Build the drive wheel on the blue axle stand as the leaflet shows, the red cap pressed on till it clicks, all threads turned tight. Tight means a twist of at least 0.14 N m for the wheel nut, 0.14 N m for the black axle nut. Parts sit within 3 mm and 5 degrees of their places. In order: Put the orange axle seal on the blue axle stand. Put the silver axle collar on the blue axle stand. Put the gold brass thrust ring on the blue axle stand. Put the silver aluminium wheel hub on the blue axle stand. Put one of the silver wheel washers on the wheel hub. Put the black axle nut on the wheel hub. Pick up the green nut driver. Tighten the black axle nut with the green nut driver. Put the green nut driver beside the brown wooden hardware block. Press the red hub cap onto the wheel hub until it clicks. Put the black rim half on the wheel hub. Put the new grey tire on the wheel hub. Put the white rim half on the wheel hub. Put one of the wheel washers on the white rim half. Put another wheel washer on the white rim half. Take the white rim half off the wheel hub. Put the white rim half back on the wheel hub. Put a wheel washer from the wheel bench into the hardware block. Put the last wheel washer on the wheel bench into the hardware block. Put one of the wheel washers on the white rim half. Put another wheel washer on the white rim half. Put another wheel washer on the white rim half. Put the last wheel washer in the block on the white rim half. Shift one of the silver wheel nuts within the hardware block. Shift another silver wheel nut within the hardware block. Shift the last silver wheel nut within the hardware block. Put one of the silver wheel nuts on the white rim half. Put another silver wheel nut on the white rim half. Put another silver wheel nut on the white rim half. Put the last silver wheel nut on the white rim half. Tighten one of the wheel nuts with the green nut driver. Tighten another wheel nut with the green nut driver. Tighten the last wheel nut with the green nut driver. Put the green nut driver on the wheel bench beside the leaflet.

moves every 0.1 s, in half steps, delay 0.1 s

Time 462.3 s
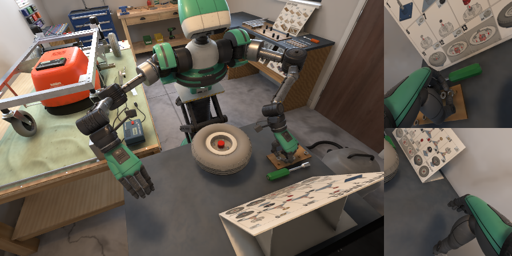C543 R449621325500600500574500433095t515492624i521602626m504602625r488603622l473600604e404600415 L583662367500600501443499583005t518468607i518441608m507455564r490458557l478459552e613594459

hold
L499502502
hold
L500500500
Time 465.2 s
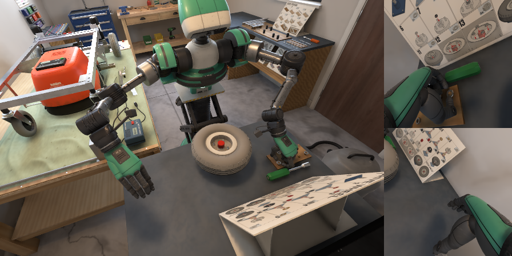C543 R449621325500600500574500433095t515492624i521602626m504602625r488603622l473600604e404600415 L583666365500600500443500582011t518471606i518435608m507456573r490458563l478460557e612597457

L500472500i499500499r500501502
L499466502l501500501
L499472502
hold
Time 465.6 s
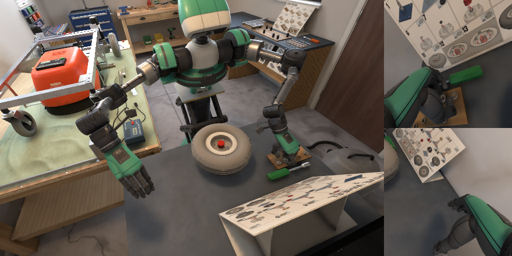C543 R449621325500600500574500433095t515492624i521602626m504602625r488603622l473600604e404600415 L583660365500600500443500582010t518471606i517435608m507456574r490459566l479461559e612595458

L500496500
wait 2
Lt500500501i500499502
Lt500506509i498491511
Lt500518517i497476517
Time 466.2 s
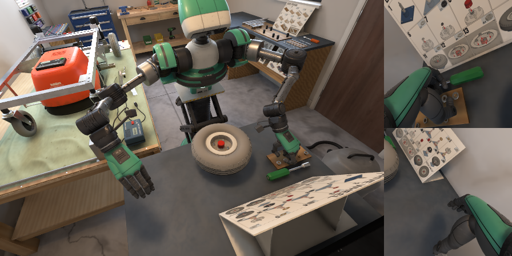C543 R449621325500600500574500433095t515492624i521602626m504602625r488603622l473600604e404600415 L583659365500600500443500582011t518471607i517434609m507456574r490459566l479461559e612595458

Lt499532516i498468513
Lt498531508i500474505
Lt498522500
Lt498510498i500493499
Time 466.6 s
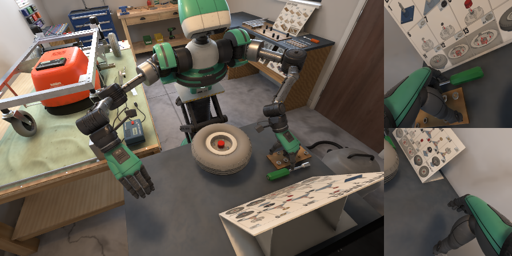C543 R449621325500600500574500433095t515492624i521602626m504602625r488603622l473600604e404600415 L583660365500600500443500582063t516506625i515399625m507456574r490459566l479461559e612595458

hold
Li500498499
hold
L500490500500502500500t500495501i500505501
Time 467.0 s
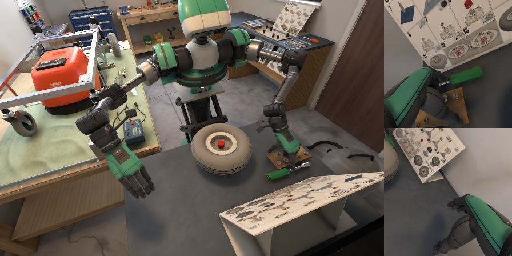C543 R449621325500600500574500433095t515492624i521602626m504602625r488603622l473600604e404600415 L583660365500600500443500582070t515512623i515397624m507456574r490459566l479461559e612595458

L500472500499506502500t500489501i500509501
L500466500497514503500t500488501i500510500
L502476501496524505500t500488500e515486520
L502488501496532505500t500488500i500502498
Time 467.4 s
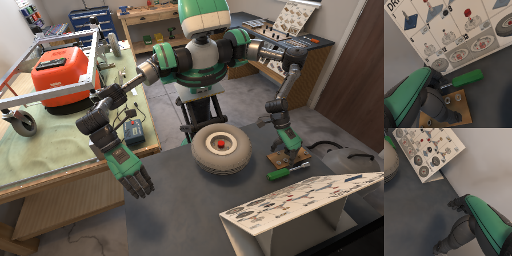C543 R449621325500600500574500433095t515492624i521602626m504602625r488603622l473600604e404600415 L583655365499600499449500586052t515500625i515410627m507456574r490459566l479461559e614593460

L502494501495534507500t500488500i500505499
L500500500495536507500t500488500i500511500
L500500500495536507500t500490500i500511500
L502500501497534507500t500491500i500511500
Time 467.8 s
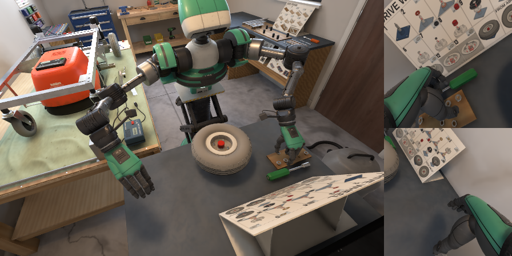C543 R449621325500600500574500433095t515492624i521602626m504602625r488603622l473600604e404600415 L583654365494600497472501596033t515485625i515418626m507456574r490459566l479461559e618593465

L502500501497534507500t500492500i500512500
L502500501497534507500t500492500i500511500
L501498498497534507500t501494498i501509498
L503498499499534508500t500500499i500503500
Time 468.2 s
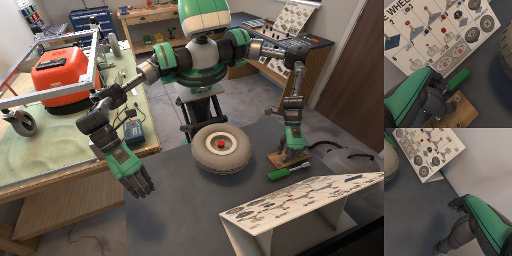C543 R449621325500600500574500433095t515492624i521602626m504602625r488603622l473600604e404600415 L583654365488599497497502600016t515475625i515432626m507456574r490459566l479461559e620594468

L501500498499536508500t499500500i500502500
L501500498499536508500t501488498i502512497m500500498r500500499l500500499e497510497
L501500498499534508500t500501501i499500500m499500500r500501500l500501500
L501506498499528506500t500499500i499500500
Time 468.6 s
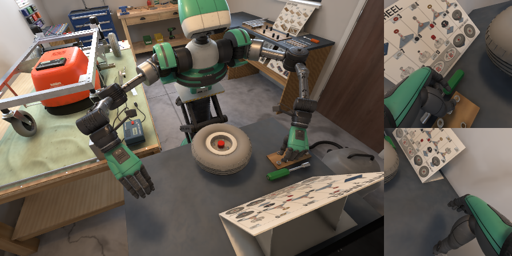C543 R449621325500600500574500433095t515492624i521602626m504602625r488603622l473600604e404600415 L583654365482598501521503598005t516469623i517441624m507456573r490459565l479461559e620597468

L500518500500520504500t499504501i498493501r500500501l500500501
L499520502499512502500i500496501m500500501
Li500497501
hold
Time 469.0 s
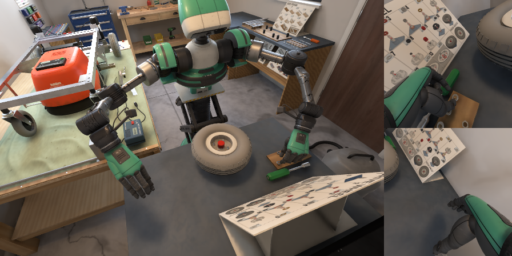C543 R449621325500600500574500433095t515492624i521602626m504602625r488603622l473600604e404600415 L583657365479598503534504594012t515472624i515434625m506456574r490460566l479461560e618600467

L500498500
hold
L498508499
L498522499
L497530501502500501500
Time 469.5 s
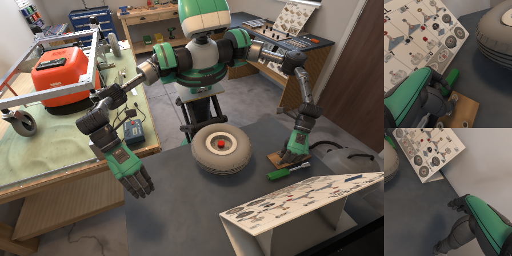C543 R449621325500600500574500433095t515492624i521602626m504602625r488603622l473600604e404600415 L582658365479598503534504594012t515472624i515434626m506456575r490460566l479461560e618601467

L499530502
L500520500
L500510500
hold
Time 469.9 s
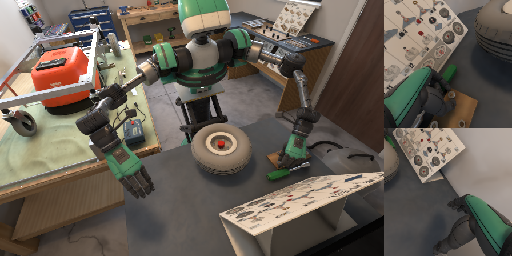C543 R449621325500600500574500433095t515492624i521602626m504602625r488603622l473600604e404600415 L582664365479598504534504594012t515472624i515434626m506456575r490460566l479461560e617604466

hold
L497500501
hold
L497500501
hold
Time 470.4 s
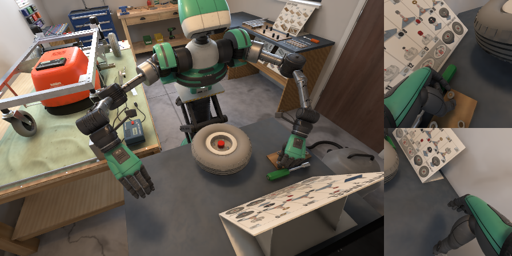C543 R449621325500600500574500433095t515492624i521602626m504602625r488603622l473600604e404600415 L582664365479598504534504594012t515472624i515434626m506456575r490460566l479461560e617604466

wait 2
Lt500495500i500506500
hold
Li500506500
Lt500501500
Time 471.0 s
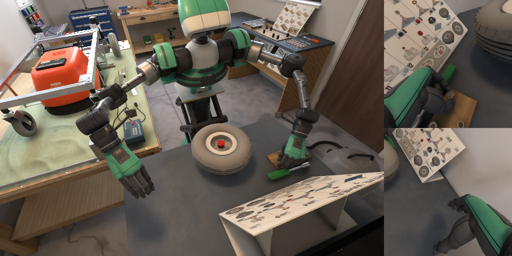C543 R449621325500600500574500433095t515492624i521602626m504602625r488603622l473600604e404600415 L582664365479598504534504594007t515469624i515438626m506456575r490460566l479461560e617604466

Lt500499500i500502499m500500499r500500499l500500499
hold
Lm500500498r500500498l500500499
Lt500499500
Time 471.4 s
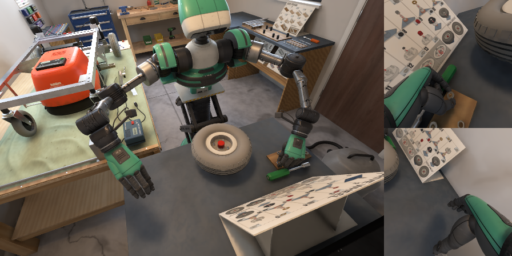C543 R449621325500600500574500433095t515492624i521602626m504602625r488603622l473600604e404600415 L582664365479598504534504594007t515470625i515439625m506456574r490460565l479461559e617604466

hold
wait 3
Lt501498499
L499498502
L499496502
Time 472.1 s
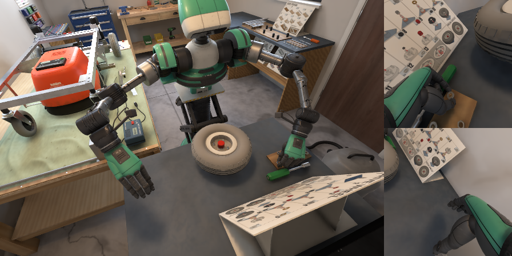C543 R449621325500600500574500433095t515492624i521602626m504602625r488603622l473600604e404600415 L582664365479598504534504594007t515470624i515439625m506456573r490460564l478461559e617604466

L500494500
L500490500t500499500l500500499
L500484500
L497468501
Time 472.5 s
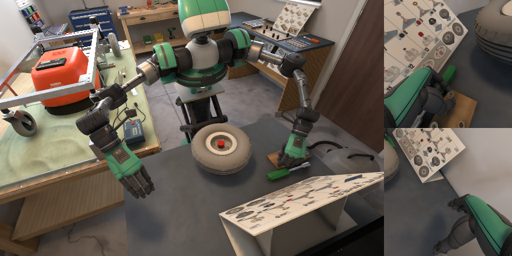C543 R449621325500600500574500433095t515492624i521602626m504602625r488603622l473600604e404600415 L582662365479598504534504594007t515470624i515439625m506456573r490460564l478461558e617603466

L492452503e507474505
L481434505500502500500e507466505
L464422506e505464502
L443418510500504500500e503464499
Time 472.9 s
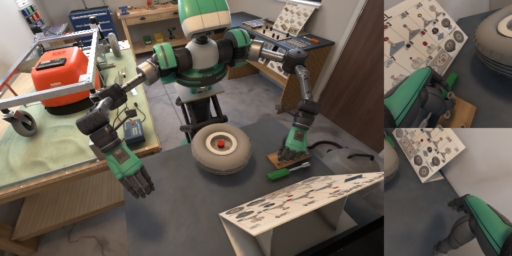C543 R449621325500600500574500433095t515492624i521602626m504602625r488603622l473600604e404600415 L579652365479598503534504594007t515470624i515439625m506456573r490460564l478461558e619599467

L429420512500504500500e498464495
L416424513500506500500e492464488
L406434515500506500500e488466482
L398456518502506501500e486474478
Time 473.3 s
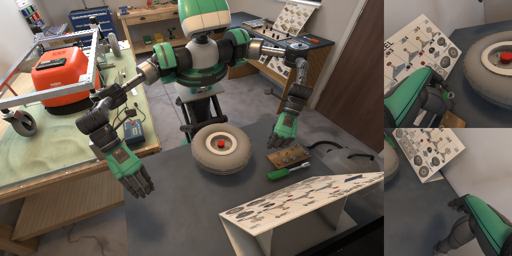C543 R449621325500600500574500433095t515492624i521602626m504602625r488603622l473600604e404600415 L564635368479598504537504593007t515470624i515439625m506456573r490460564l478461558e618591466

L394474517e483482475
L397488516500504500500e481484474
L406498515500504500500e478488471
L433510512499504502500e482496477
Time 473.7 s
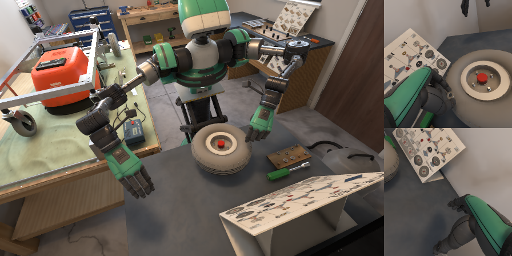C543 R449621325500600500574500433095t515492624i521602626m504602625r488603622l473600604e404600415 L543631373480598505540504592007t515470624i515439625m506456573r490460564l478461558e614587461

L464524508
L488518503
L497508501
hold
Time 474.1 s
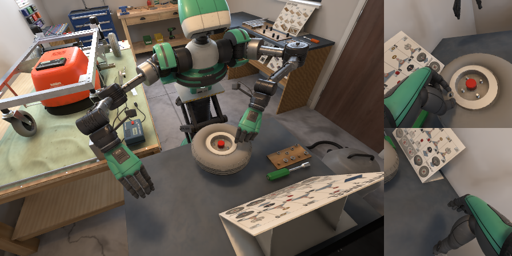C543 R449621325500600500574500433095t515492624i521602626m504602625r488603622l473600604e404600415 L536634374479598505541504591007t515470624i515439625m506456573r490460564l478461558e612587458

hold
L479500504
L452500509
L424500514
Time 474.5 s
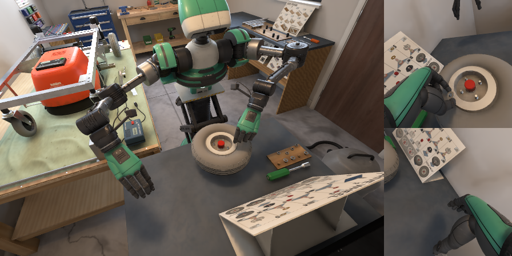C543 R449621325500600500574500433095t515492624i521602626m504602625r488603622l473600604e404600415 L533634375479598505541504591007t515470624i515439625m506456573r490460564l478461558e611587457

L412502516
L417514516501500498500
L433524512e469496471
L461532509
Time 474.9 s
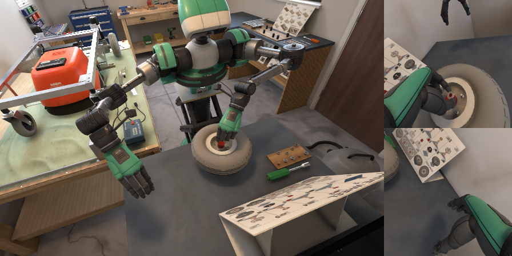C543 R449621325500600500574500433095t515492624i521602626m504602625r488603622l473600604e404600415 L517636379480598505541504591007t515470624i515439625m506456573r490460564l478461558e605586451

L483532503
L497522501
L500508500
hold
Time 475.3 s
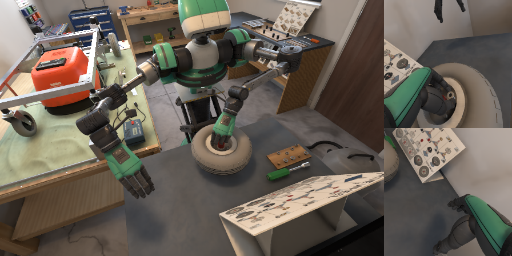C543 R449621325500600500574500433095t515492624i521602626m504602625r488603622l473600604e404600415 L513641379480598505541504591007t515470624i515439625m506456573r490460564l478461558e602587448

hold
L499502502
L499504502
L499504502
L499504502
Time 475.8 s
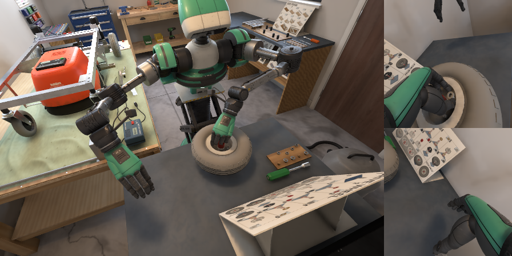C543 R449621325500600500574500433095t515492624i521602626m504602625r488603622l473600604e404600415 L513642380480598505541504591007t515470624i515439625m506456573r490460564l478461558e602588448

hold
L500502500
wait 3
L502500501
hold
L502502501
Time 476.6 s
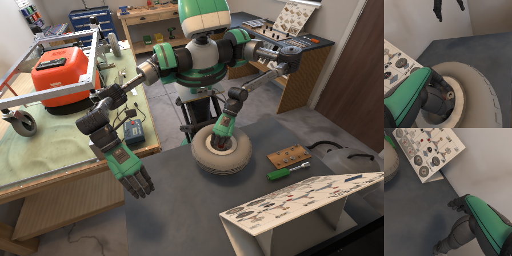C543 R449621325500600500574500433095t515492624i521602626m504602625r488603622l473600604e404600415 L513643380480598505541504591007t515470624i515439625m506456573r490460564l478461558e602588448

hold
L500502500
hold
L499502502
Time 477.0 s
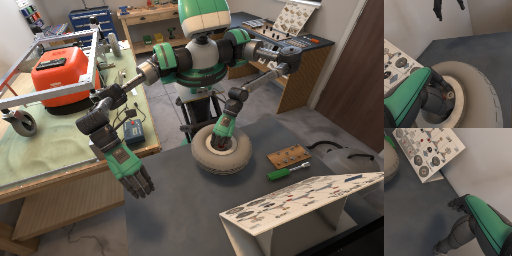C543 R449621325500600500574500433095t515492624i521602626m504602625r488603622l473600604e404600415 L513643380480598505541504591007t515470624i515439625m506456573r490460564l478461558e602588448

hold
L500502500
hold
hold
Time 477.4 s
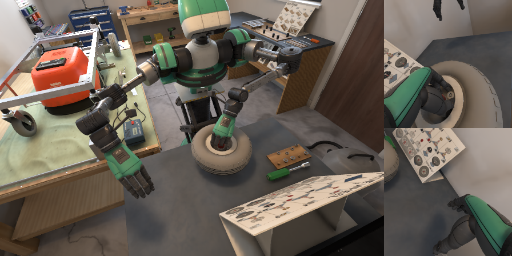C543 R449621325500600500574500433095t515492624i521602626m504602625r488603622l473600604e404600415 L513644380480598505541504591007t515470624i515439625m506456573r490460564l478461558e602588448

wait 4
L500500500
L500502500
hold
hold
L501500503
hold
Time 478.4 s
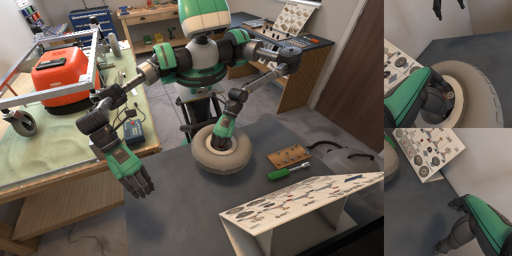C543 R449621325500600500574500433095t515492624i521602626m504602625r488603622l473600604e404600415 L513644380480598505541504591007t515470624i515439625m506456573r490460564l478461558e602589448

L500502500
hold
hold
hold
